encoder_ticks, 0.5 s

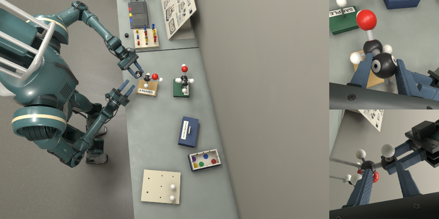R joints 2 14 -56 92 36 26 25, 388 91 132, 70 66 27, -57 30 76, 40. L joints 31 59 -52 126 -133 44 16, 443 133 169, 54 -55 -64, -71 -70 0, 37. Torso joints 467. Base. Camera 430 -539 1292, 11 36 -93, 99 -13 6
2070,2203,1413,3098,2455,2346,2335,40,2403,2718,1451,3477,534,2544,2227,37,467,0,0,2048

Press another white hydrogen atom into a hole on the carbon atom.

1966,2251,1626,3278,2349,2090,2073,40,2524,2741,1396,3304,1083,2552,1601,0,468,0,0,2048
